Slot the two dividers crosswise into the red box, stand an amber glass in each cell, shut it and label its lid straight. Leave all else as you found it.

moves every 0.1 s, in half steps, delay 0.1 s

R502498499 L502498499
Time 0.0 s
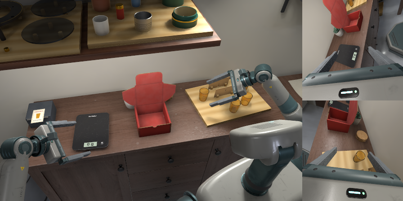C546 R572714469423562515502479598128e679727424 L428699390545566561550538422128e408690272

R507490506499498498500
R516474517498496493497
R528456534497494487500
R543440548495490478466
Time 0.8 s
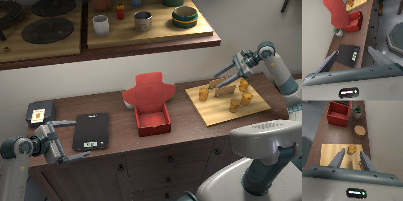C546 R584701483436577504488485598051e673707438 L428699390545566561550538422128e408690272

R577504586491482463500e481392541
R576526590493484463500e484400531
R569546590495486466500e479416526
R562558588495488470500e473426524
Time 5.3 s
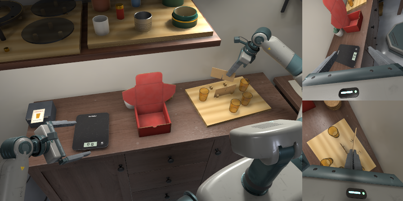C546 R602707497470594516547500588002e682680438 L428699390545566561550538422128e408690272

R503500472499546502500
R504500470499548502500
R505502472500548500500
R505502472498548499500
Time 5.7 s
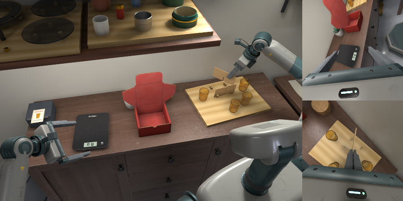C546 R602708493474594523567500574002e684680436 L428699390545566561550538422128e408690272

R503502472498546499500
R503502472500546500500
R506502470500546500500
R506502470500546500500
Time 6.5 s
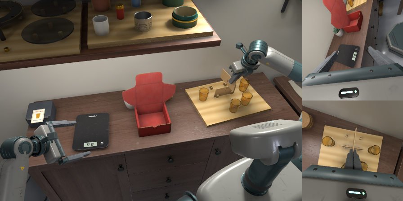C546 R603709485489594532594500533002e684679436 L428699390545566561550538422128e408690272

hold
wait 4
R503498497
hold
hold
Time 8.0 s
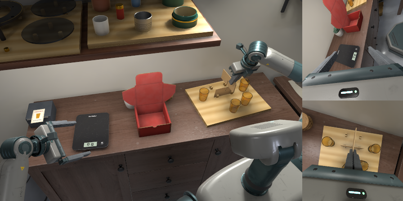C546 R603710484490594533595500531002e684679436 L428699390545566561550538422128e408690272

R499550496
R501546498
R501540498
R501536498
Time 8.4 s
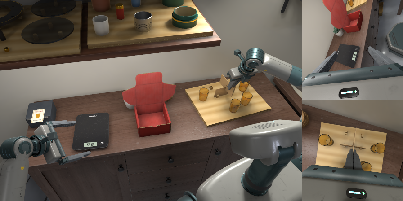C546 R603718484490594533595500531002e685681435 L428699390545566561550538422128e408690272

R501538498
R502540499
R502540499
R502528499
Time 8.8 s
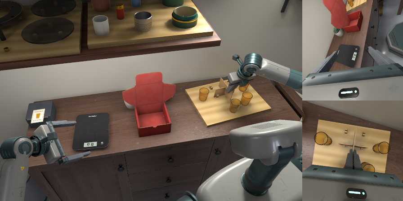C546 R603725484490594533595500531002e687684434 L428699390545566561550538422128e408690272

hold
hold
hold
R501498498500500500512
hold
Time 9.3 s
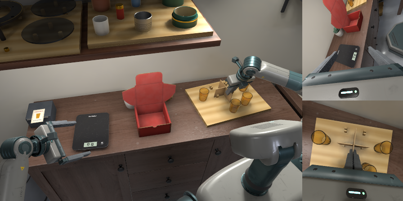C546 R603727484490594533595500531002e687685433 L428699390545566561550538422128e408690272

hold
hold
R502492499
R502478501
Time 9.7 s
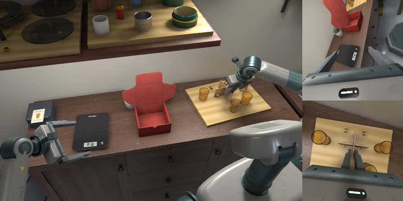C546 R603727484490594532595500531014e687685434 L428699390545566561550538422128e408690272

R502462501
R501448498
R502452501500492500500
R503468503500480500500
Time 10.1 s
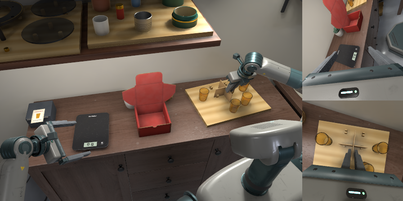C546 R603720484489594533595500532014e686683434 L428699390545566561550538422128e408690272

R504484507500466500500
R506494508500458500500
R506498510500454500504
R506498510500454500500
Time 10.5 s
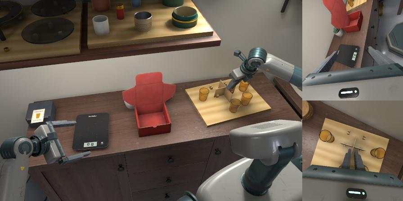C546 R603718485483594529586500552018e689682433 L428699390545566561550538422128e408690272

R504498507500454500500
R506498508501454502500
R506498508501454502500
R506498508500454500500
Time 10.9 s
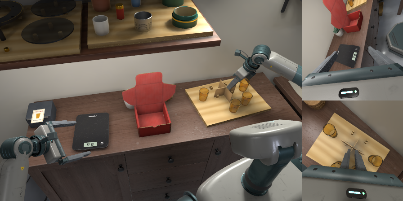C546 R604718487476594524571500571018e690682431 L428699390545566561550538422128e408690272

R506498508500454500503
R506498508500454500500
R506498508500454500500e497496503
R507498506500454500500
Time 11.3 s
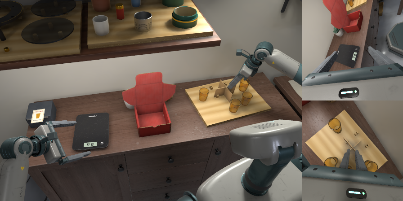C546 R605718488470594515546500589021e691682431 L428699390545566561550538422128e408690272

R507498506502454501500
R507498506502454501500
R509498506500452500500
R509498506500452500500
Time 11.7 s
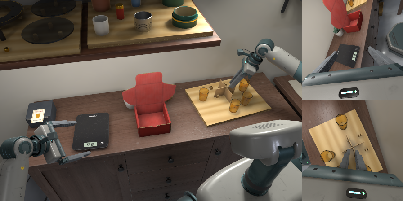C546 R606718490466594507520500598021e689682432 L428699390545566561550538422128e408690273

R508498508500454500500
R509498506500454500500
R509498506500454500500
R511498507500454500500
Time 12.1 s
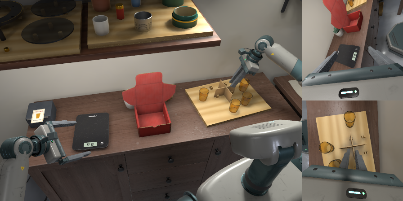C546 R607718491466594497492501600021e686683435 L428699390545566561550538422128e408690272

R509498504502460501507
R507498504502466501500
R506498502500478500500
R504498501501488498500
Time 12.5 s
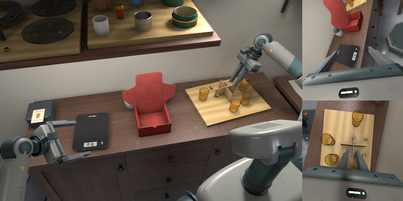C546 R609718492466594491473500596028e683683437 L428699390545566561550538422128e408690272

hold
hold
R501498498500500500500
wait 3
R497516497
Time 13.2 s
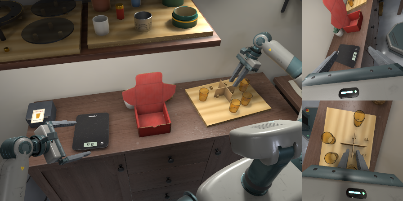C546 R609718492467594489470500595028e682683438 L428699390545566561550538422128e408690272

R492534498
R490546497
R491544496
R495530497
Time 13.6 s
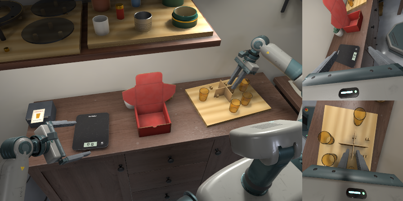C546 R607724492468594489470500595028e682685437 L428699390545566561550538422128e408690272

hold
R501502498
R501498498500500500472
hold
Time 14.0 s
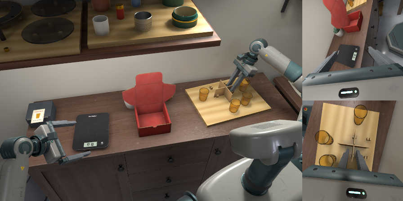C546 R607727492467594489470500595016e682686437 L428699390545566561550538422128e408690272

hold
hold
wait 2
R501482498
R501462498
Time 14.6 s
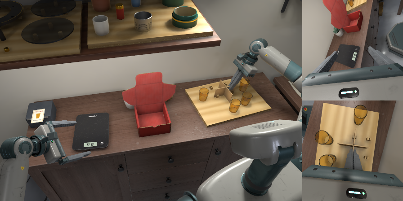C546 R607726492467594489470500595002e682686437 L428699390545566561550538422128e408690272

R501438498
R499422496
R488408489500506500500
R473402476500512500500
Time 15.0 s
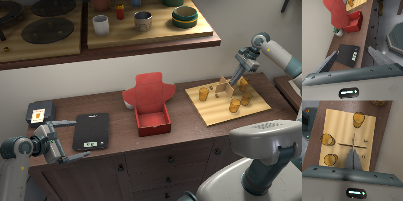C546 R606715492467594490471500596002e680682439 L428699390545566561550538422128e408690272

R446426455500524500500
R420460434500536500500e492486506
R403488419500544500500e495496503
R398498414499548502500e485498509 Le499500502
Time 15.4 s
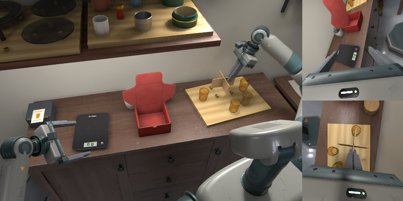C546 R597706484467594495485500599002e679680440 L428699390545566561550538422128e408690272

R397502411499548502500e475498516
R395502411499548502500
R395502413499548502500
R395500413499548504500
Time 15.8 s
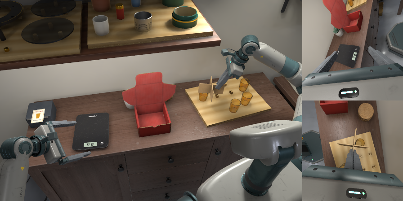C546 R579706470467594505514499599002e675679442 L428699390545566561550538422128e408690272

R397502411498548501500
R398500414498548501500
R397500418499548502500
R398502422499548502500
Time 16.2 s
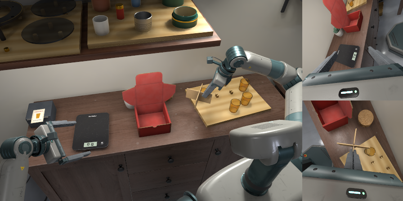C546 R559706454470594515544500590002e656677452 L428699390545566561550538422128e408690272

R398502430499548502500
R399502436499550502500e356454529
R399502445499550502500e359438519
R399502451499550502500e364416506
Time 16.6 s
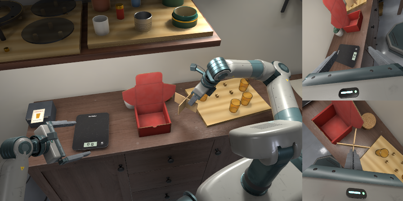C546 R541707443475594523568500573002e632670458 L428699390545566561550538422128e408690272

R400504462499548502500e364430498
R401504468499548502500e366436490
R399504474500548500500e364438481
R399504476500548500500e364452475
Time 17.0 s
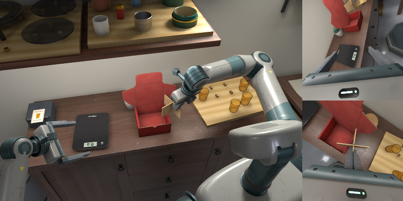C546 R523708437483594529586500551002e609658457 L428699390545566561550538422128e408690272

R401506476502548501500e366460467
R405506477501546502500e376454460
R418504481501540502500e397460461
R438500486501530502500
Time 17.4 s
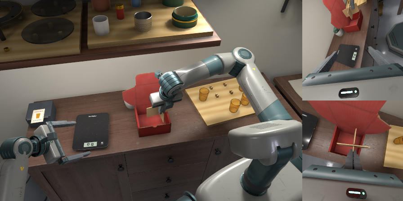C546 R506709434492594533597499526002e587650450 L428699390545566561550538422128e408690272

R465500491499518502500
hold
R499498498
hold
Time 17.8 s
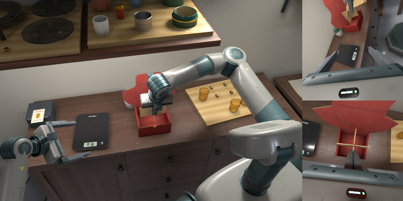C546 R502710433494594533598500518002e582649448 L428699390545566561550538422128e408690272

hold
hold
R497506512502502501500
R493518521
R493538521500502500500
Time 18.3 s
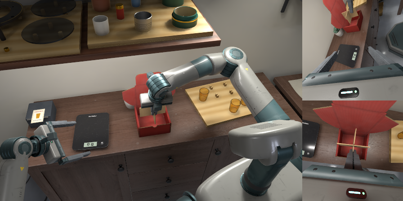C546 R501711434494594534599500517002e581649448 L428699390545566561550538422128e408690272

R496556514500502500500
R500568506
R502572501
R502564499
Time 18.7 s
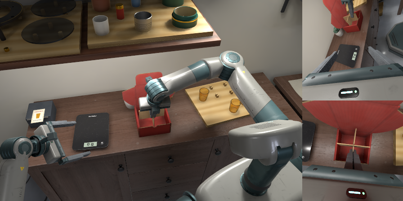C546 R500721436495594534599500516002e580656450 L428699390545566561550538422128e408690272

R502552499
R502538499
R502530499499500502514
R502518499
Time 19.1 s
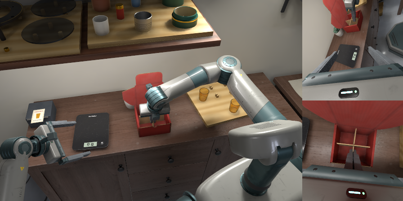C546 R500729436495594534599500516002e580661450 L428699390545566561550538422128e408690272

hold
R502500501500500500500
hold
hold
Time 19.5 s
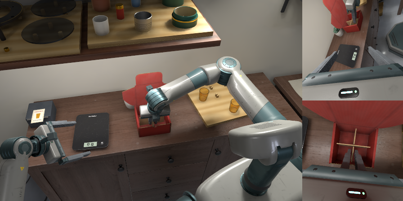C546 R500731436494594534599500516016e580662450 L428699390545566561550538422128e408690272

hold
hold
hold
R504498499
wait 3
R502480501
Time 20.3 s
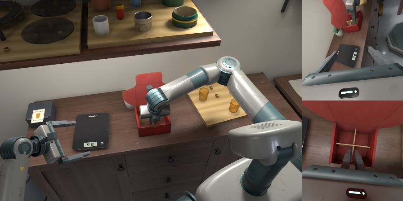C546 R500731436494594534599500516016e580662450 L428699390545566561550538422128e408690272

R502462501
R502440499
R510430503
R540440523502498499500
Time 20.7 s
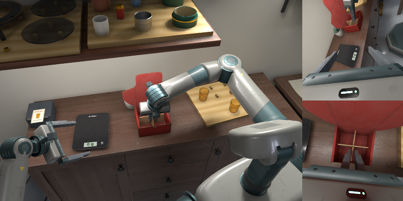C546 R500724436494594534599500516016e581659450 L428699390545566561550538422128e408690272

R574456548502496499500
R602472568502496499500
R617478576503496497500e625488528
R621482577505496497500
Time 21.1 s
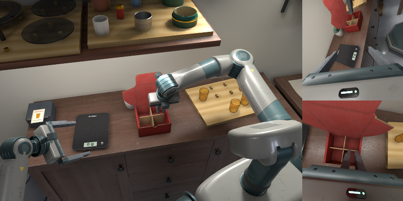C546 R515717446494594535598499519016e597654454 L428699390545566561550538422128e408690272

R621484577505494497500
R621488577505494497500
R622492579503496495506
R622496579503496495500
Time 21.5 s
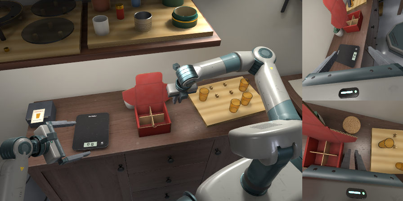C546 R535714459495593537598497522022e621654456 L428699390545566561550538422128e408690272

R622498579503496495500e631508491
R622500577505496497500
R619500576505496497504
R601500564505496497500
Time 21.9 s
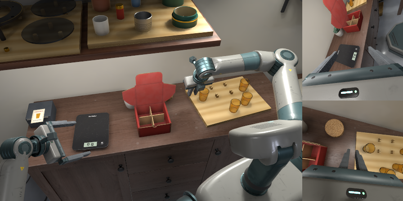C546 R555715473495592539597495524026e643657454 L428699390545566561550538422128e408690272

R580502550
R548500529502498499500
hold
hold
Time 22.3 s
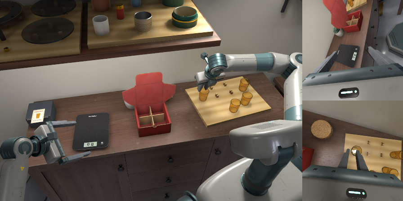C546 R565715479496591540596493526026e653659451 L428699390545566561550538422128e408690272

hold
R503516505
R505532512
R506546516
R506548516
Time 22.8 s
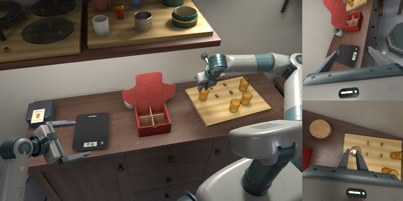C546 R566718481496591540596493526026e654661452 L428699390545566561550538422128e408690272

R505544514
R504538509e499516502
R503524505
hold
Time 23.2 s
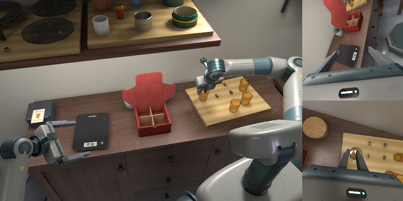C546 R566725483496591540596493526026e654664452 L428699390545566561550538422128e408690272

hold
R502500501500500500496
hold
R502498499500500500496
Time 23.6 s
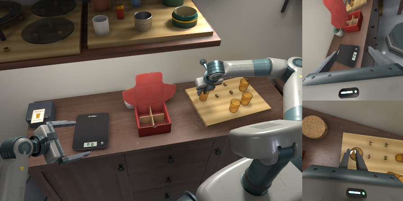C546 R566727483496591540596493526022e654664452 L428699390545566561550538422128e408690272

hold
R502498499500500500496
hold
R502498501500500500496
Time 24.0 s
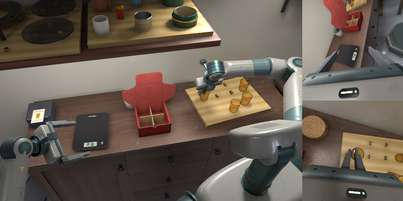C546 R566727483496591540596493526014e654664452 L428699390545566561550538422128e408690272

hold
R501498498500500500497
hold
hold
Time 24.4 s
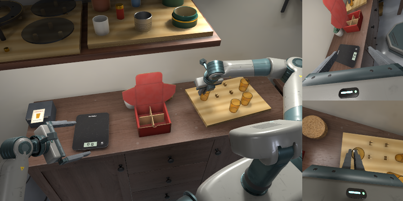C546 R566727483496592540596493526010e654664452 L428699390545566561550538422128e408690272

R502498499
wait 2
R502474499
R501446498
R494414492
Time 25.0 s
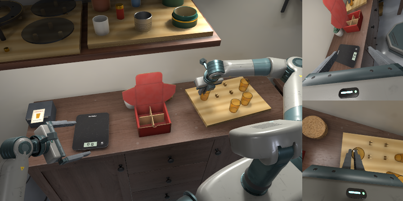C546 R566723483496592540596493526010e654663452 L428699390545566561550538422128e408690272

R482398481
R458410456e451446506
R431434430500502500500e425446511
R414464411500504500500
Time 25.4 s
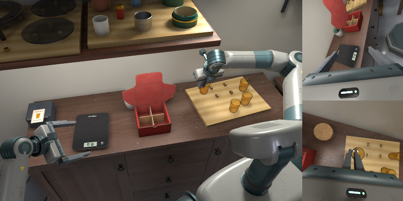C546 R560709477496592540596493525010e647654453 L428699390545566561550538422128e408690272

R403482404
R399492403500504500500
R394496406500504500500
R390500416500504500500
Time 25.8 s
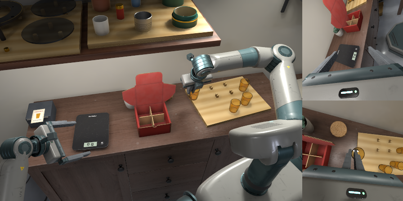C546 R542706461497591541597493523010e626649455 L428699390545566561550538422128e408690272

R383502426e356480491
R375502441499504502500
R369502454499504502500
R366504467
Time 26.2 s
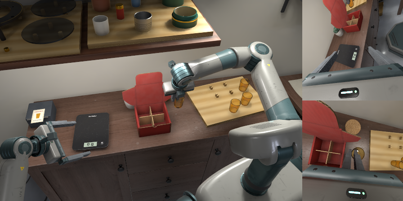C546 R524707451498591540598493521010e608647454 L428699390545566561550538422128e408690272

R364506481500504500500
R364508491
R366508498501504502500
R386506501
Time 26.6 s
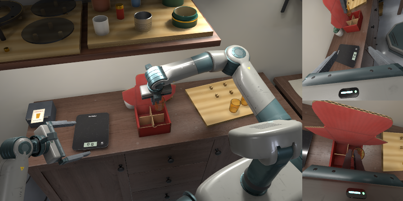C546 R497709448500592540598492518010e579648447 L428699390545566561550538422128e408690272

R413502502
R450500503
hold
hold
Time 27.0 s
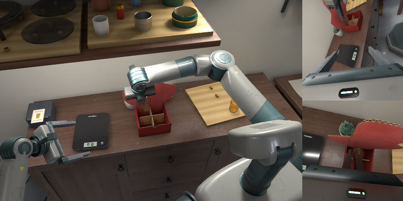C546 R486709449500592540598493517010e569649442 L428699390545566561550538422128e408690272

hold
hold
hold
R502518499
R502542499
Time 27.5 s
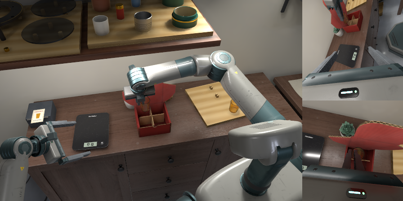C546 R485710449499591540598493518010e569649443 L428699390545566561550538422128e408690272

R502570499
R502582501
R502578501
R502564499
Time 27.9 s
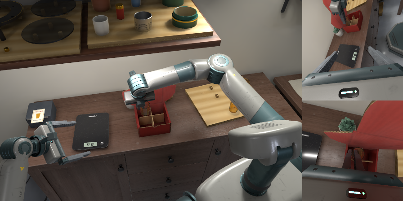C546 R485719449499591540598493518010e568655444 L428699390545566561550538422128e408690272

R502548499
R503536497500500500503
R502520499
hold
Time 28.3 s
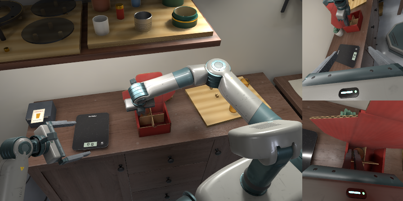C546 R485729449499591540598493518010e568661445 L428699390545566561550538422128e408690272

hold
R502500499
hold
hold
